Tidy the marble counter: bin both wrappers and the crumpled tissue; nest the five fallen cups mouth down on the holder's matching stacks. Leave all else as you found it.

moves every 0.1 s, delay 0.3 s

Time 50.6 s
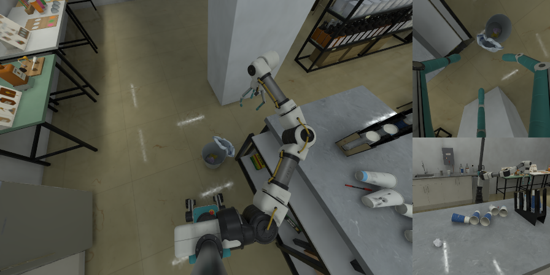C564 R571677401501600500433500574100t500444699i549529699m451528699e599633316 E491563

B467472486
B462468483
B458465481
B454462480
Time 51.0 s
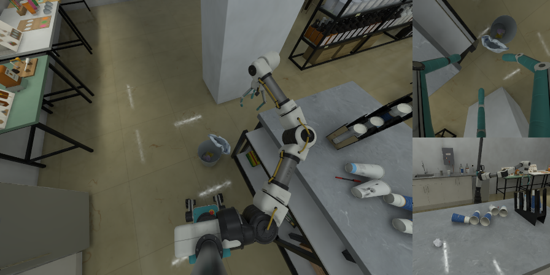C564 R572677401501600500433500574100t500444699i549529699m451528699e599633317 E491563

B451459479
B448456477
B445454476
B443452475
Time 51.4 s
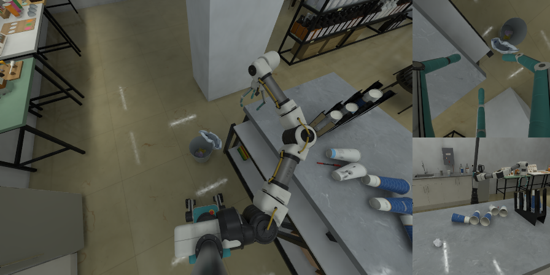C564 R572677401500600500433500574100t500444699i549529699m451528699e598633317 E491563

B442451475
B441451474
B440451474
B440450474
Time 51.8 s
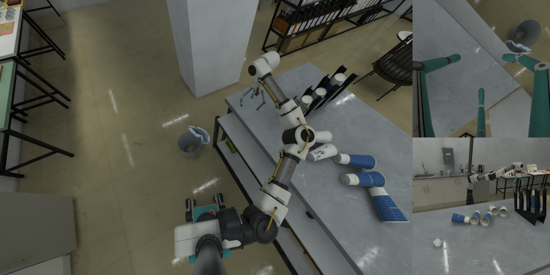C564 R572677401500600500433500574100t500444699i549529699m451528699e598633317 E491563

B441450474
B442452475
B444453476
B446455476
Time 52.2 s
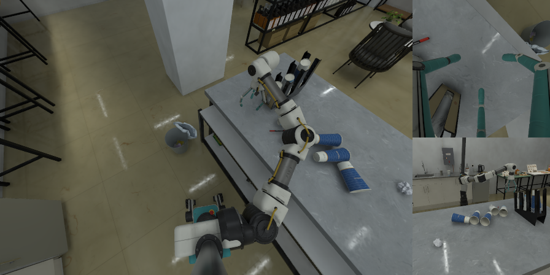C564 R571677401500600500433500574100t500444699i549529699m451528699e597633317 E491563

B448457477
B451459479
B455462481
B459465482
